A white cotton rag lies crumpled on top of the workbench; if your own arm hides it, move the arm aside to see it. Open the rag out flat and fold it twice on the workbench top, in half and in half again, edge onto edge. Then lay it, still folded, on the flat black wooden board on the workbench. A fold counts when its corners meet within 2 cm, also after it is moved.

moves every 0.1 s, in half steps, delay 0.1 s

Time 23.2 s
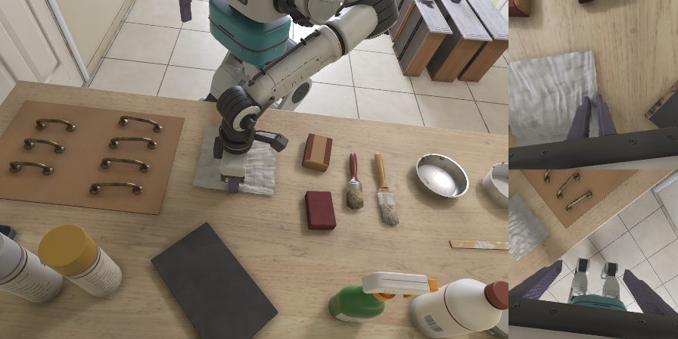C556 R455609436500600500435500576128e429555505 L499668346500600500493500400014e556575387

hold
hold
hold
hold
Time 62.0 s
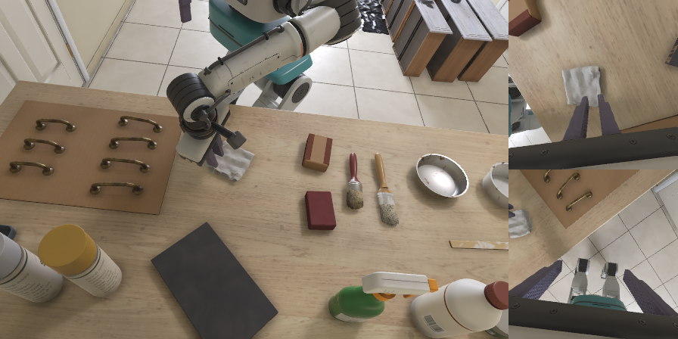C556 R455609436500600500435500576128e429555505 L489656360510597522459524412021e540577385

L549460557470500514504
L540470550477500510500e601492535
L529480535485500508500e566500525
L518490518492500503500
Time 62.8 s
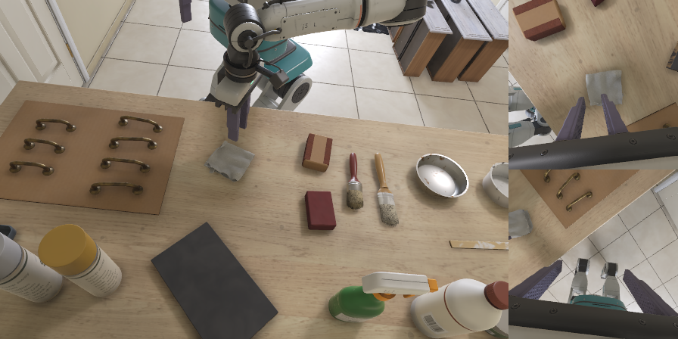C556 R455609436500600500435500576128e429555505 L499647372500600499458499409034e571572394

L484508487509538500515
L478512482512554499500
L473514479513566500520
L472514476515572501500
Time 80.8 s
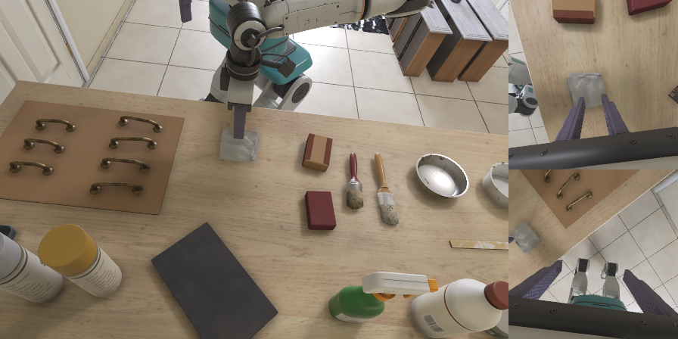C556 R455609436500600500435500576128e429555505 L501647374500600500493500400035e572569396

L509512518497500501500
L519524537493500501500
L529536553490500502495
L535544563488500501500e546532508
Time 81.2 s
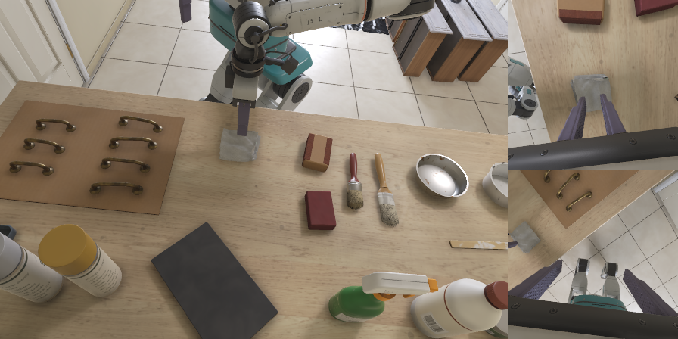C556 R455609436500600500435500576128e429555505 L504651380499600496493496400025e575570397

L531550557491500500495
L523554543494500499500
L513550523
L503542506
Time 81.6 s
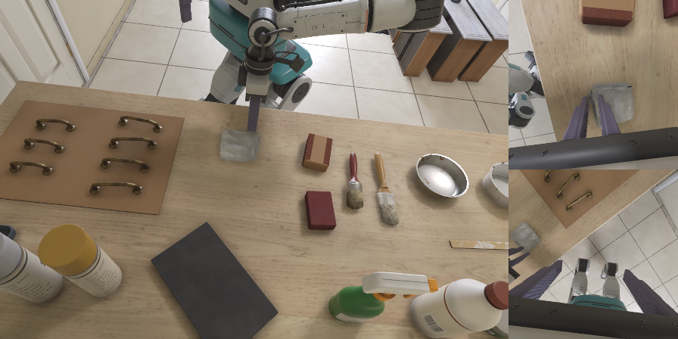C556 R455609436500600500435500576128e429555505 L510662391499599489493489401020e583576398

L500534500
L500524500500502500500
L500512500
L500508500500500500497
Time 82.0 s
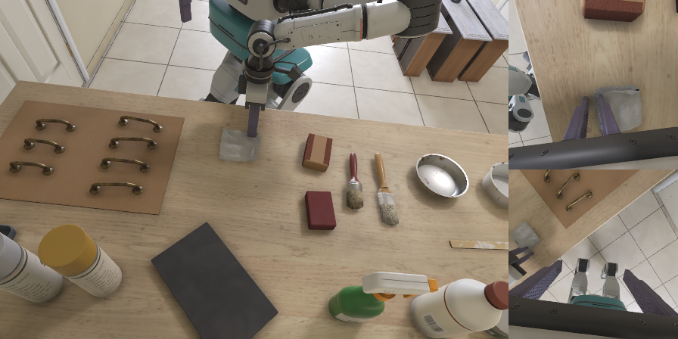C556 R455609436500600500435500576128e429555505 L510668391499599489492489401020e582578396

hold
L500508500502500501495
hold
L501508503503500499495
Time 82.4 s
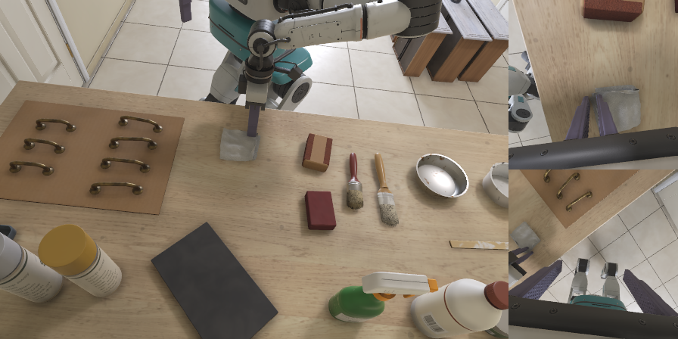C556 R455609436500600500435500576128e429555505 L510668390499599488493488401015e582578396

hold
L503508504503500499497
hold
L503510504503500499497
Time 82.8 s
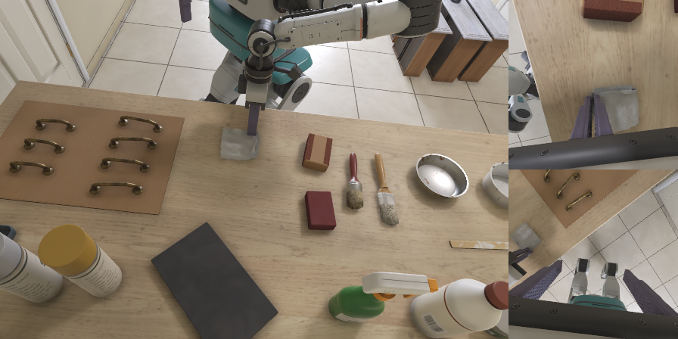C556 R455609436500600500435500576128e429555505 L510668390499599488493488401006e582578396

hold
hold
hold
hold
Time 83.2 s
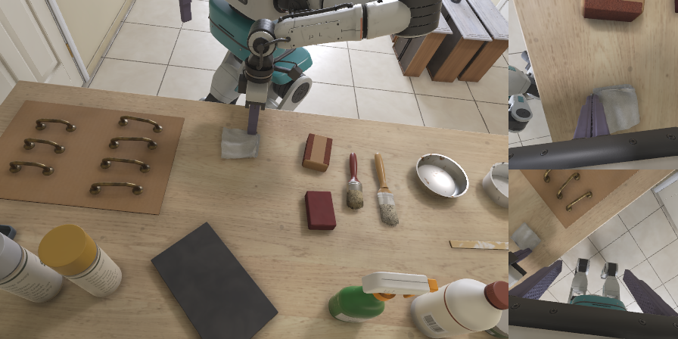C556 R455609436500600500435500576128e429555505 L510668391499599488493488401000e582578396

hold
L502502496510500498500
L501492494517500498500
L500484491516500499500
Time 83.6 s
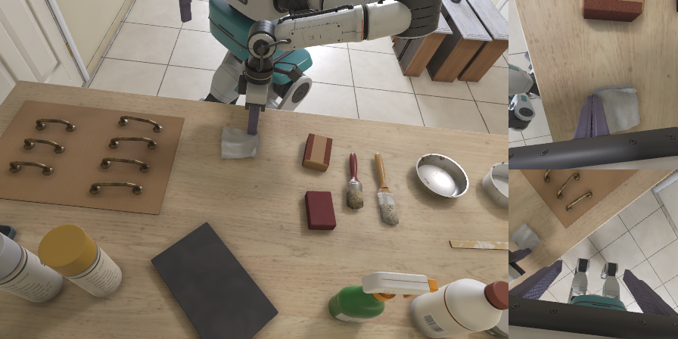C556 R455609436500600500435500576128e429555505 L510667390499600493493493401000e582579396

L500478491512500499500
L501476489
L504478488
L504486493
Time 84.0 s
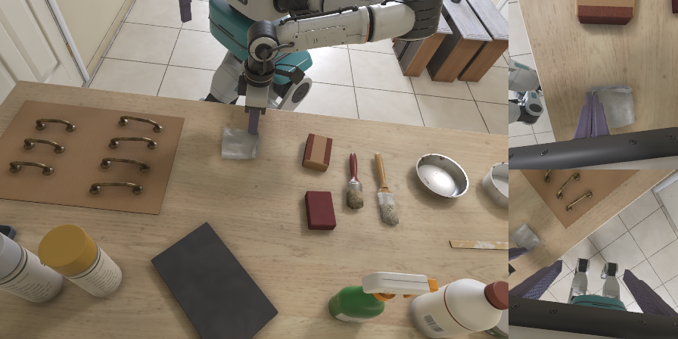C556 R455609436500600500435500576128e429555505 L510663388500600500493500400000e583580396

L501494498
hold
hold
hold
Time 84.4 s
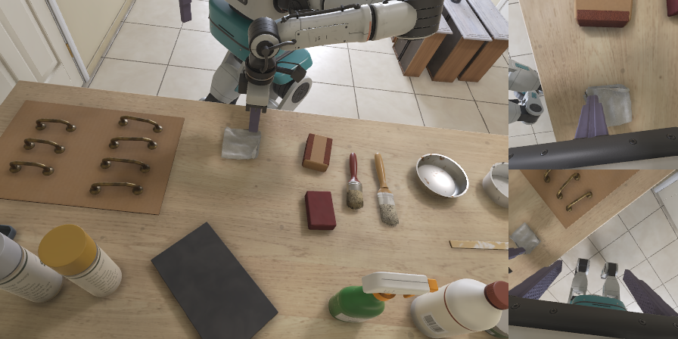C556 R455609436500600500435500576128e429555505 L510661388500600500493500400000e583579396

hold
L495500509500500500530
L493498519502500501500
hold
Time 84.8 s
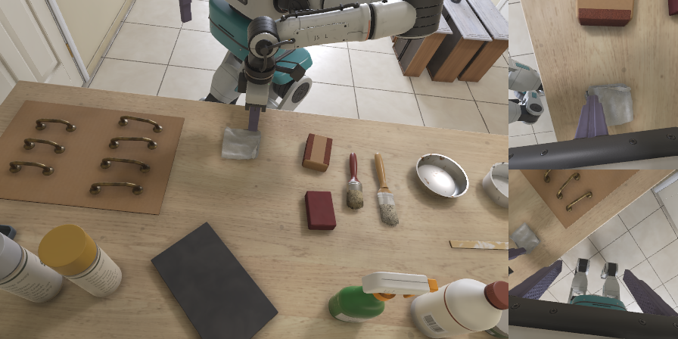C556 R455609436500600500435500576128e429555505 L510661389500600500493500400000e583579396

L498500504
hold
hold
hold
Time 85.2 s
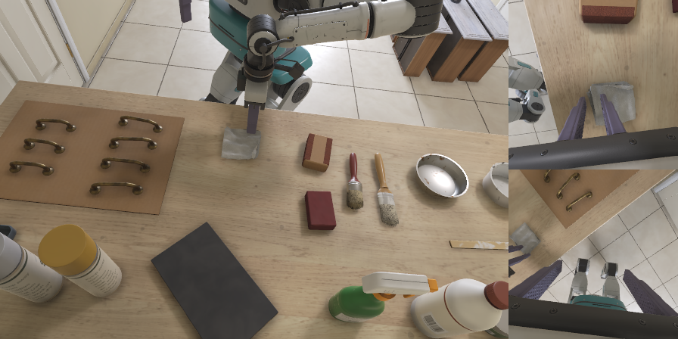C556 R455609436500600500435500576128e429555505 L509661390500600500493500400030e583578396

hold
L492498480503500499500
L483496455504500500503
L474492433507500499500
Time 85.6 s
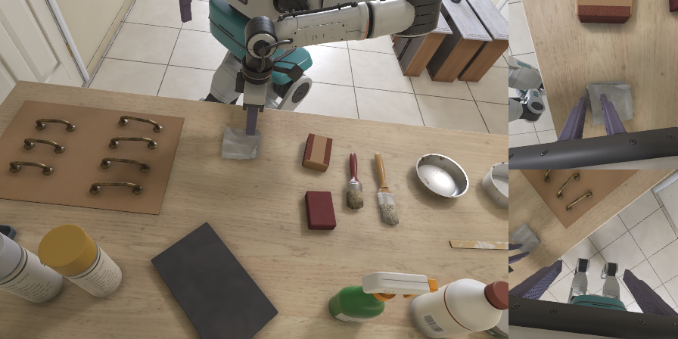C556 R455609436500600500435500576128e429555505 L508661387500600502493502400030e582578396

L469492421509500500504
L471504426509500500500
L478520439506500501500
L487532464
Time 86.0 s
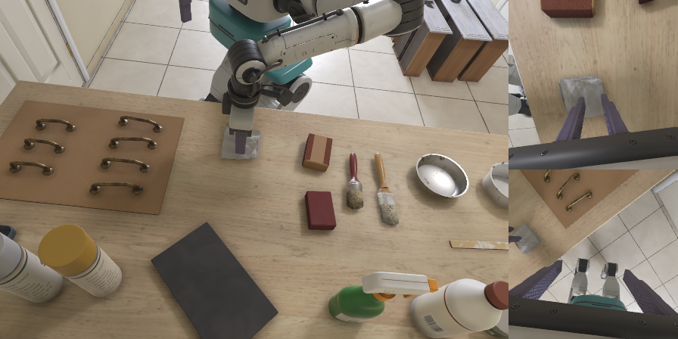C556 R455609436500600500435500576128e429555505 L502661371501600509493509401034e571575392

L497536489
L500532500498500499500
L499524502
L500512500
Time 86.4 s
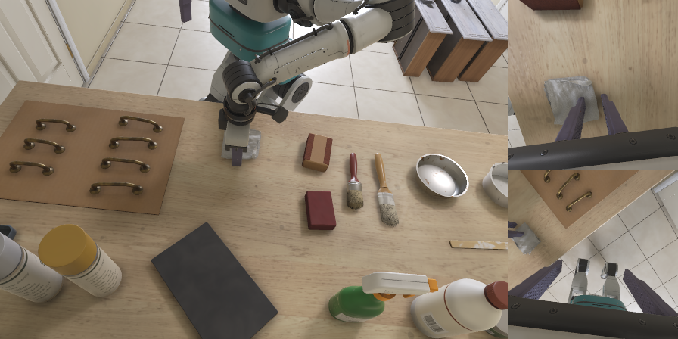C556 R455609436500600500435500576128e429555505 L501668368501600509493509401034e566577389

L500508500499500502495
hold
L499508502
hold
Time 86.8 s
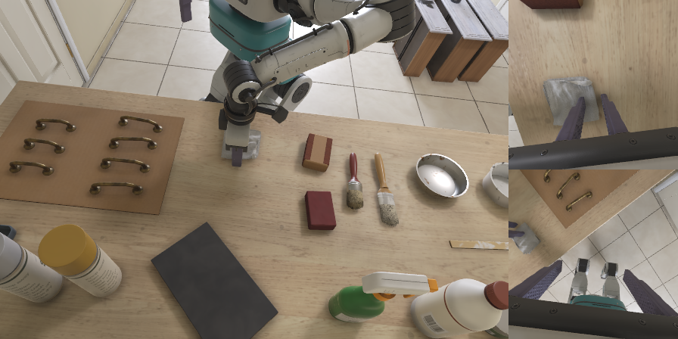C556 R455609436500600500435500576128e429555505 L501668368500600508493508401032e566577389

L501508503503500499495
hold
L502508501500500500495
L501508503
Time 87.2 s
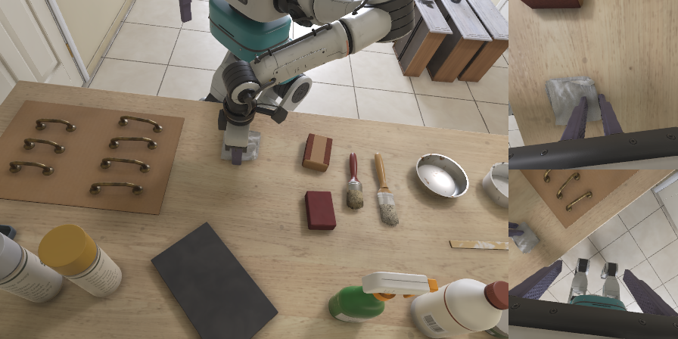C556 R455609436500600500435500576128e429555505 L500668369501600509493509401020e566577389

L503508504500500500495
hold
L502508501500500500495
hold
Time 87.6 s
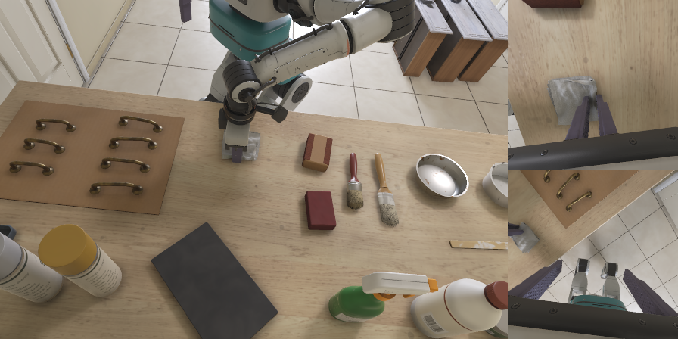C556 R455609436500600500435500576128e429555505 L500668369500600508492508401011e567577389

L502508501500500500497
hold
L502510501501500498497
hold
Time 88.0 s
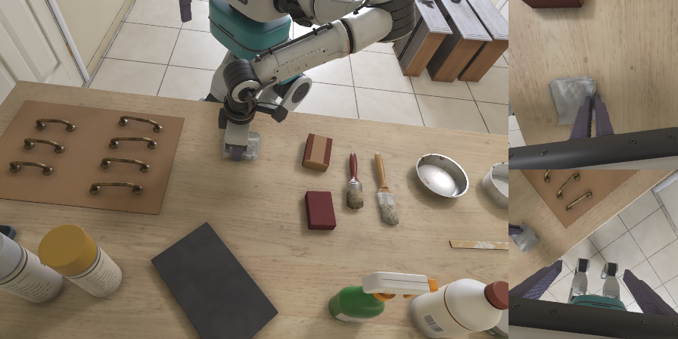C556 R455609436500600500435500576128e429555505 L500668369500600508492508401006e567577389

hold
hold
hold
hold
